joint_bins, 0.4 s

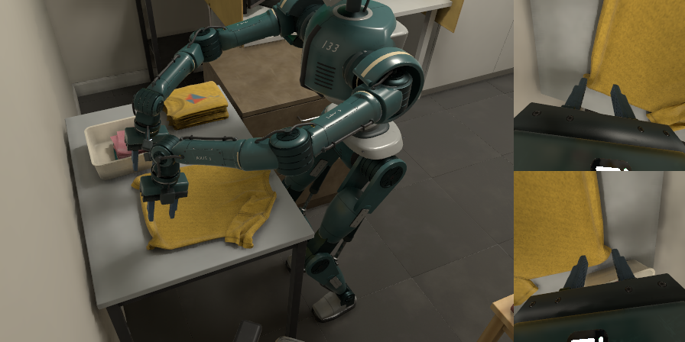R joints 79 9 -85 55 70 -79 -43, 619 -57 108, 21 -1 -98, 98 1 21, 45. L joints 86 20 -102 62 84 -68 -45, 620 131 91, 21 0 -98, -98 1 -21, 44. Torso joints 392. Base. Camera 694 967 988, -28 -68 -68, -92 38 0

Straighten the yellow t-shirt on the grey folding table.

127 128 130 129 126 124 156 103 127 129 130 128 129 123 153 103 128 128 128 128
